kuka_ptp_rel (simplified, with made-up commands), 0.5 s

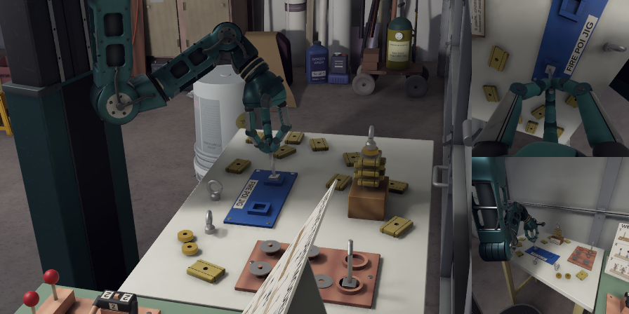R joints -51 -12 129 -36 -85 -139, 313 152 89, 13 -6 -99, -99 -3 -13, 2, tips 0 -7 152, 8 5 152, -9 5 152. Torso joints 729. Base. Camera 904 -974 647, -47 78 -42, 87 50 -5

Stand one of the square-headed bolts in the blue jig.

PTP_REL {A1 11.03, A2 1.90, A3 0.04, A4 12.32, A5 0.30, A6 -7.55}
GRIP(2.5)
